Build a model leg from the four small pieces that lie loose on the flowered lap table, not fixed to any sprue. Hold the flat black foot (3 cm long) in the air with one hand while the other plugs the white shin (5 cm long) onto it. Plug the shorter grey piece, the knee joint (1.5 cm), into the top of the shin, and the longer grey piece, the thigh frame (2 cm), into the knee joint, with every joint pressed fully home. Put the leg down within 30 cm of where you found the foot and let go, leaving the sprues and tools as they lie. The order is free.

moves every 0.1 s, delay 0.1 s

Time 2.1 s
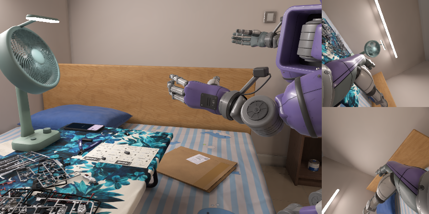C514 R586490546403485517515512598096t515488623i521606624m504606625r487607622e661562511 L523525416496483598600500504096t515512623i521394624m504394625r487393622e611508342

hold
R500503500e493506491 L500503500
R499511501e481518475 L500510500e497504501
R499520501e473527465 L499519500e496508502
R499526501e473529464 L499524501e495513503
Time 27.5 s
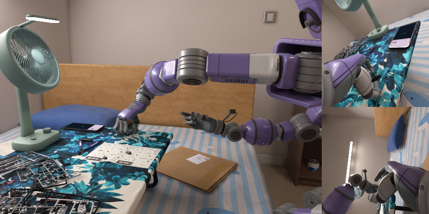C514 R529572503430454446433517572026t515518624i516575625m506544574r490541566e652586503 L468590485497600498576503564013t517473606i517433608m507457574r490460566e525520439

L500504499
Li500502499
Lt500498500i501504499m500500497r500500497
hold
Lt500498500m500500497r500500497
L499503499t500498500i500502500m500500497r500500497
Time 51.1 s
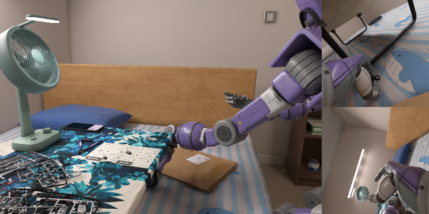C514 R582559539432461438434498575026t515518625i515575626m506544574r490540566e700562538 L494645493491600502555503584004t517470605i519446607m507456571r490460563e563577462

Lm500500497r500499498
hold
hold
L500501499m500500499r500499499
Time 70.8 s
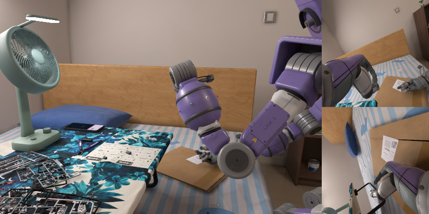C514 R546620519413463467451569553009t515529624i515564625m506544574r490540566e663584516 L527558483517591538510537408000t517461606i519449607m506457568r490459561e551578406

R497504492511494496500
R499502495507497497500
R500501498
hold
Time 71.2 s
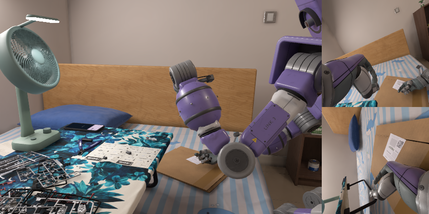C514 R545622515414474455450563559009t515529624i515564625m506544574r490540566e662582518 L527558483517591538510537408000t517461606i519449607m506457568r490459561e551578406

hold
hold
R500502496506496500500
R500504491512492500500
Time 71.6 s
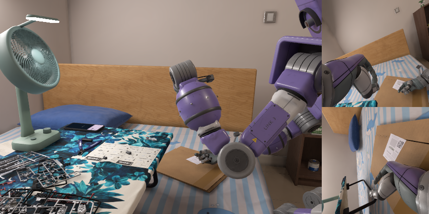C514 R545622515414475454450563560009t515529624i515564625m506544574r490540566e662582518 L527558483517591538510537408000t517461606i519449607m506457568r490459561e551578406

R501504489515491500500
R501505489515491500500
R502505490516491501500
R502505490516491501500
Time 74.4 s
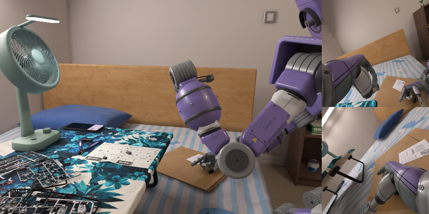C514 R549631502437518425426516565071t515488623i515605624m506544574r490540566e657578521 L527558483517591538510537408000t517461606i519449607m506457568r490459561e551578406

R502485496509496500500t500515500i500489502
R504492492516493499500t500513494i500488500
R505497488522490499500t500512487i500488492
R505500485527488499500t501511484i500489489
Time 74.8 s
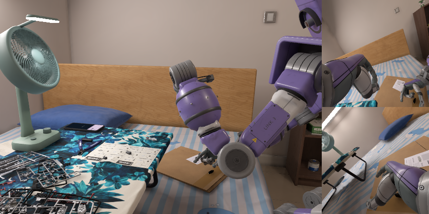C514 R550626499442531424422506562046t515506621i515592625m506544574r490540566e661576525 L527558483517591538510537408000t517461606i519449607m506457568r490459561e551578406

R506503484529488498500t501509487i501489483
R506503485529488498500t501506493i501490488
R506501486529487499500i501490493
R506501489529487499500t500505499i500497498
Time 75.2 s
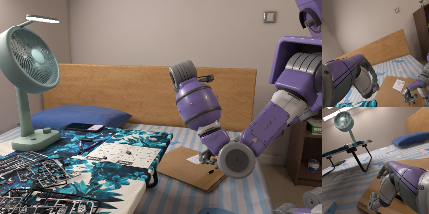C514 R552628494455559433413487547029t516517607i516578609m506544574r490540566e662573528 L527558483517591538510537408000t517461606i519449607m506457568r490459561e551578406

R507500492529487500500t500504500i500499500
R507499495528487501500t500505500i501496499m500500499r500500499
R507499498529486501500t500499500i500498500m499500500r500499500
R506500499529487500500t500501499i500497499m500500499r500500499
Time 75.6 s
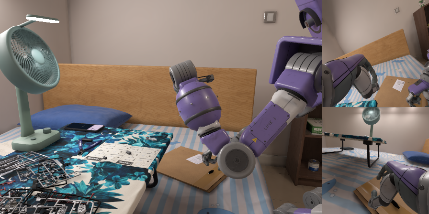C514 R556629491466585460406470517021t516522606i517572607m506544574r490540566e660569532 L527558483517591538510537408000t517461606i519449607m506457568r490459561e551578406

R505502501529487501500t501508498i501492497m500500498r500500498
R505503503529487501500t500501500i500500501m501500500r500500501
R505504504528488501500m500500501r500500501
R505504505529488502500i499505502
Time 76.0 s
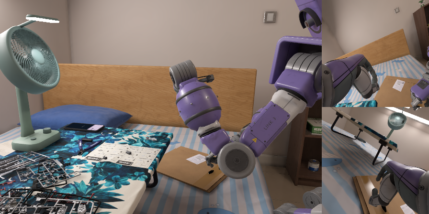C514 R558630493468595494407468484015t517525605i517568607m506544573r490540565e656562535 L527558483517591538510537408000t517461606i519449607m506457568r490459561e551578406

R504504507529488502500t500498501
R503503507529488502500
R502502509530489502500 Lt501499499
R502502509529490502500e493498498
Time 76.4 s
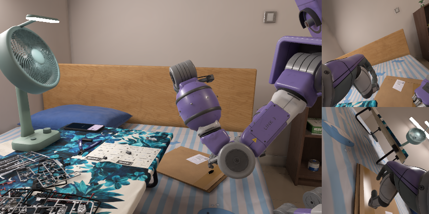C514 R560631497464590524412476459020t516522606i517572608m506544574r490540566e652559535 L527558483517591538510537408000t517461606i519449607m506457568r490459561e551578406

R501502509527491502500e498504496
R501505509524493502500e503511494
R499511509518495504500e505517491
R497518509513497505500
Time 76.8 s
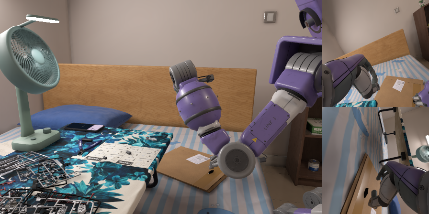C514 R560632503455571554420495440020t516522607i517572608m506544574r490540566e651560534 L527558483517591538510537408000t518461605i519449607m506457568r490459561e551578406

R496518507508499504500
R497513504505500503500
hold
hold
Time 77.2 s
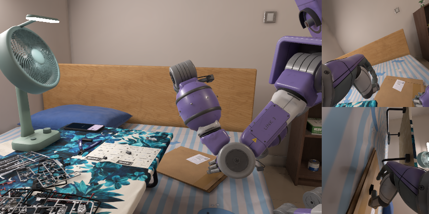C514 R558638506450562561421497439020t516522607i517572608m506544574r490540566e652567529 L527558483517591538510537408000t518461605i519449607m506457568r490459561e551578406

hold
R500501500
hold
hold
R499503503502500498500
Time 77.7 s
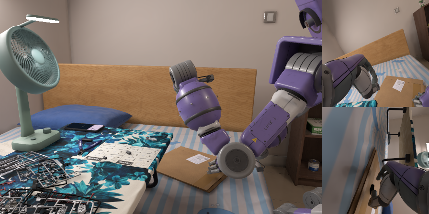C514 R558638506450562561421497439020t516522607i517572608m506544574r490540566e653568529 L527558483517591538510537408000t518461605i519449607m506457568r490459561e551578406

R498507507504500496500e495500498
R498507508503500496500e499503497
R498506506e502505497
R498504505
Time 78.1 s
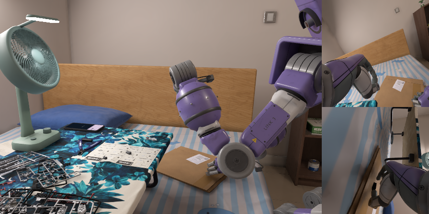C514 R558640508453562563421502438020t516522607i517572608m506544574r490540566e652568528 L527558483517591538510537408000t518461605i519449607m506457568r490459561e551578406

R498503503 Lt500498500
hold
hold
R500501501 Lt500498499
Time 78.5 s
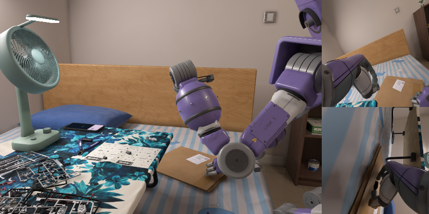C514 R557642509453562563421503438020t516522607i517572607m506544574r490540566e652569527 L527558483517591538510537408000t518461606i519449607m506457568r490459561e551578406

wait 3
Rt501505500i501495501
hold
hold
R500501501i500495500
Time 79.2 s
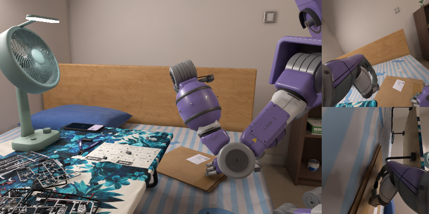C514 R557642509453562563421502438015t517526607i517569608m506544574r490540566e652569527 L527558483517591538510537408000t517461606i519449608m506457568r490459561e551578406

Rt500501500i501494500
Rt499497499i500498499 Lt500499499
Rt500501499i501497498m500500498r500500498
Rm500500497r500500497
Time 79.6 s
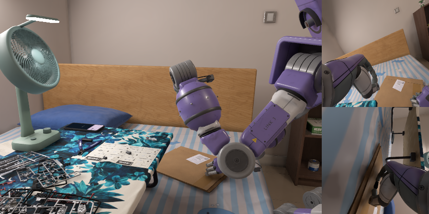C514 R557641509453562563421502438015t517525606i517567608m506544574r490540566e652569527 L527558483517591538510537408000t517461606i519449608m506457568r490459561e551578406

R500501500i501496498m500500497
Rt500503499m500500497r500500497
Ri501496499m500500497r500500497
Rm500500497
Rm500500497r500501498
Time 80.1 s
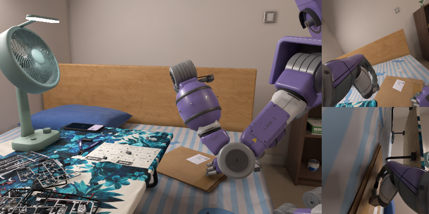C514 R557642510453562563421503439015t517526607i517567608m506544570r490540562e652569527 L527558483517591538510537408000t517461606i519449607m506457568r490459561e551578406

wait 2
Lt500499500i500500499
Lt500504501i499494500m500500502r500501502
Lt500509502i498488501m500501504r500501504
Lt500510501i498487501r500501505
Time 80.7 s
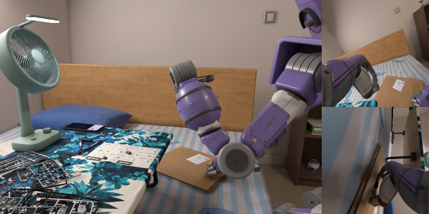C514 R557642510453562563421503439015t517526607i518567608m506544567r490541560e652569527 L527558483517591538510537408000t517461606i519448607m506457569r490459561e551578406

Lm500500503
hold
Lm500499502
hold
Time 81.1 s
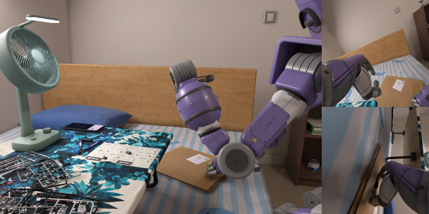C514 R557642510453562563421502439015t517526607i518567608m506544567r490541560e652569527 L527558483517591538510537408010t517471607i517435608m506457573r490460566e551578406

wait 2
R500494500
R500486500
R499477500502499500500t500502499i500496499r500501499
R498472500505498499500i500497499 L499500500
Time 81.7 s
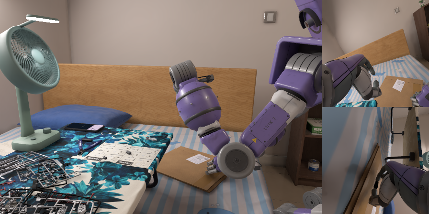C514 R557639510453562563421503439015t517526607i518567608m506544567r490541560e652567529 L527558483517591538510537408011t517471607i517435608m506457574r490460566e551578406

R495472501512495498500m500500501r500500501 L494503498498503501500
R491475501520491497500r500499501e487483504 L487506495496506502500
R489479501524489496500e489491499 L481508493494509504500
R489481502525488495500e487490498 L476510491493511505500
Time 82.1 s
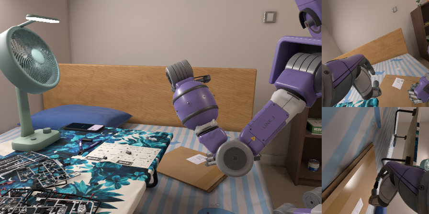C514 R555627510449551569426516434015t517526607i517567608m506544567r490542560e648560532 L524559482518592535505535406011t517471607i517435608m506457574r490460566e549576406

R488482502526488495500e487490498 L472511490492513505500t500499500
R488482503526488495500e490493498 L470513489491514505500
R489483502526488496500e492495498 L470513490491515506500e478469495
R490482504526488496500e493494499 L470513490491514506500e479467494
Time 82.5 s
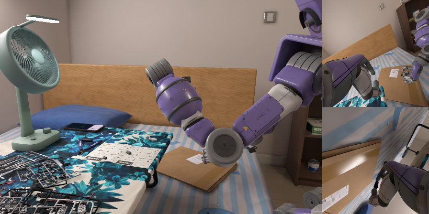C514 R550618511439528574441546434015t517526607i517567608m506544568r490541560e644556532 L513564478517596521485523404010t517471607i517435608m506457574r490460566e541568406

R489482503526488496500e494495499 L470513489491514506500e481468499
R489482504526488495500e493493499 L470513489492514506500e482469503
R489482504526489495500e493491500 L472515490492513506500e486475507
R489481505526488496500e494491501 L476519490493511505500
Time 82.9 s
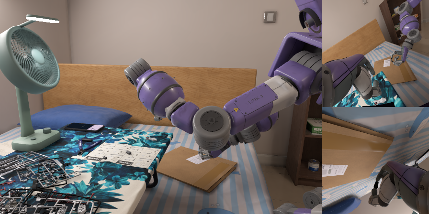C514 R545610512427505568455572447015t517526607i517567608m506544568r490541560e641554531 L500570472511599505463509407010t517470607i517435608m506457574r490460566e533554405

R490482505525488496500e497493501 L485522494495507504500
R489481505526488496500e499494502 L493524498
R489482505525489495500e497491502 L498520500
R489482505525489495500e496489503 L500515500500500500500
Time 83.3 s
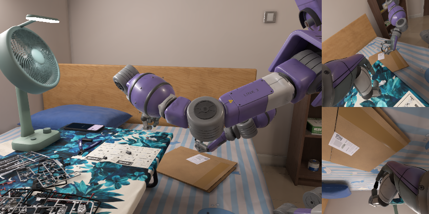C514 R539601514416486552467590472015t517526607i517567608m506544568r490541560e639550532 L493579469506600497453500412010t517470607i517435608m506457574r490460566e531551409

R489480505526488496500e497487504 L500508500
R490482505524489496500e498488503
R491484505521490496500e499490503
R493487503517492497500e498490503
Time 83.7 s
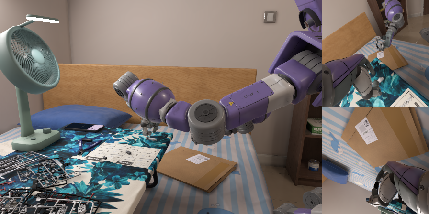C514 R534592515408476530476597503015t517526607i517567608m506544568r490541560e637545533 L493583469506600497453500412010t517470607i517435608m506457574r490460566e531552409

R495490503513494498500e498491502
R496493502509496499500e500494501
R498496502505498499500e501498501
hold
